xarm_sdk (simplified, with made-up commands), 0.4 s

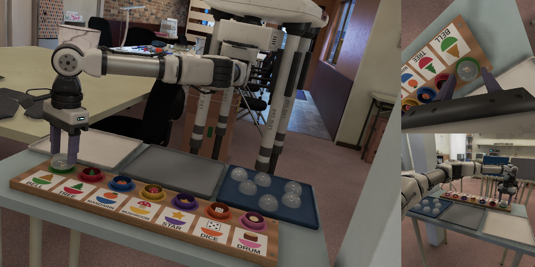R 879 -154 58, 1 0 -100, -15 -99 0, 57. Base. Camera 1405 417 411, -87 -38 -32, -45 88 17
arm.set_servo_cartesian([878.9, -153.7, 58.4, 179.9, -0.3, -8.9])
arm.set_gripper_position(444)
base.move(0.0, 0.0, 0.0)

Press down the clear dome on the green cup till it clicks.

arm.set_servo_cartesian([881.1, -154.2, 75.1, 179.9, -0.3, -8.9])
arm.set_gripper_position(141)
base.move(-0.2, 0.1, 0.0)
